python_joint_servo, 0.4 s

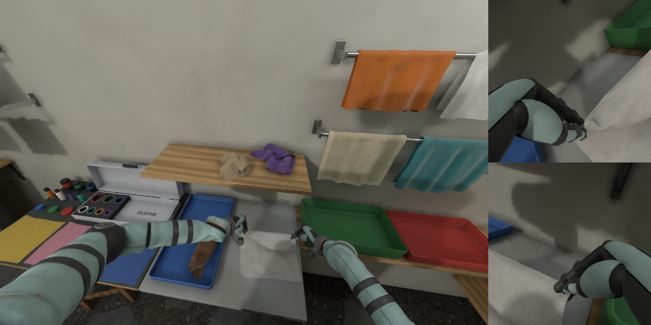R joints 16 23 -25 80 57 -34 25, 503 -125 105, 12 57 -81, 98 6 18, 0, tips 12 45 103, 18 39 104, 3 39 105. L joints 48 36 -77 83 24 -38 92, 507 76 105, 8 -28 -96, -97 21 -14, 0, tips 13 -32 106, 18 -44 106, 3 -41 106. Torso joints 401. Base. Head 9 36. Camera 86 13 769, 80 12 -59, 15 -99 0
right.servo_j([0.274, 0.399, -0.442, 1.400, 0.990, -0.597, 0.434])
right.gripper.move(0.000)
right.move_thumb(0.012, 0.045, 0.103)
right.move_index(0.018, 0.039, 0.104)
right.move_middle(0.003, 0.039, 0.105)
left.servo_j([0.829, 0.635, -1.345, 1.442, 0.414, -0.662, 1.612])
left.gripper.move(0.000)
left.move_thumb(0.013, -0.032, 0.106)
left.move_index(0.018, -0.044, 0.106)
left.move_middle(0.003, -0.041, 0.106)
torso.move(0.401)
base.move(0.000, 0.000, 0.000)
head.move(0.149, 0.621)

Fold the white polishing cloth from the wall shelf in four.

right.servo_j([0.168, 0.400, -0.423, 1.508, 0.879, -0.585, 0.449])
right.move_thumb(0.017, 0.069, 0.088)
right.move_index(0.015, 0.022, 0.095)
right.move_middle(0.005, 0.030, 0.100)
left.servo_j([0.748, 0.641, -1.309, 1.557, 0.349, -0.788, 1.659])
left.move_thumb(0.017, -0.067, 0.088)
left.move_index(0.015, -0.021, 0.094)
left.move_middle(0.004, -0.030, 0.100)
head.move(0.149, 0.622)
